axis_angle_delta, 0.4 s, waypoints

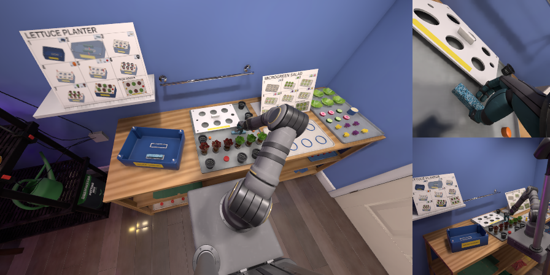R 520 -213 777, -4 2 -100, 98 -17 -4, 26, tips 13 21 104, 20 60 105, 5 60 105. Base. Head -13 55. Camera 10 141 1521, 56 -13 -82, -23 -97 0

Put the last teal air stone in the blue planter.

position: 0.0 0.0 -0.2; rotation: -0.43 -0.85 0.31 0.1; gripper: 2.0; thumb: 0.0 0.4 0.1; index: 0.0 -0.5 0.1; middle: 0.0 -0.6 0.1
base: 0.0 0.0 0.0
